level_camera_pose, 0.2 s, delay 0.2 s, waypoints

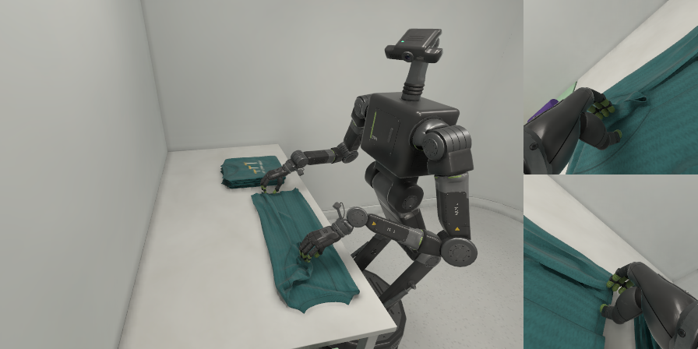R 46 749 1181, -25 97 -5, -95 -26 -18, 35, tips 15 22 124, 21 72 125, 4 72 125, -12 72 122, -27 75 109. L 184 746 739, -24 97 -5, 95 24 19, 37, tips 15 -21 124, 21 -73 125, 4 -73 125, -12 -73 122, -28 -75 110. Base. Camera 784, 0 48 88, 100 0 0
R511687545475597495405474482035t500500500i500500500m500500500r500500500l500500500 L546686435476597495595524519037t500500500i500500500m500500500r500500500l500500500 B500500500

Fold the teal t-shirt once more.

R516680545489599497403489480046t500494500i500505500m500505500r500505500l500505500 L554679435482598497597518518046t500504500i500496500m500496500r500495500l500495500
